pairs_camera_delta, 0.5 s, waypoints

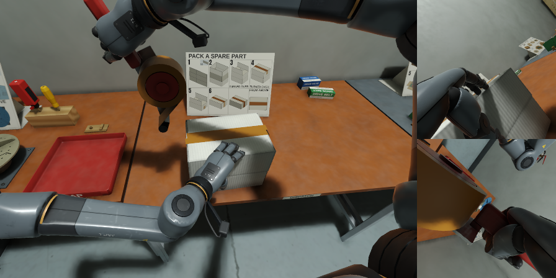R -200 -219 416, -53 -40 74, -70 70 -12, 0, tips 30 73 88, 26 69 119, 6 32 74, -12 26 69. L 65 85 547, 35 14 92, -40 92 1, 89, tips 17 6 123, 28 -99 125, 6 -100 125, -17 -99 121. Base. Head -14 46. Camera 1442, 0 -70 -72

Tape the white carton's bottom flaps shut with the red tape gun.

R: position x=+21 y=+17 z=-14 rotation rx=-12.4 ry=-13.6 rz=+9.5 thumb thumb_x=+2 thumb_y=+15 thumb_z=-17 index index_x=-1 index_y=-15 index_z=-4 middle middle_x=+0 middle_y=+0 middle_z=-6 ring ring_x=+0 ring_y=+1 ring_z=-4 | L: position x=-1 y=+6 z=+7 rotation rx=-2.0 ry=-0.7 rz=+0.5 grip=-15 thumb thumb_x=+0 thumb_y=+0 thumb_z=+0 index index_x=+0 index_y=+2 index_z=+0 middle middle_x=+0 middle_y=+18 middle_z=+0 ring ring_x=+0 ring_y=+1 ring_z=+0
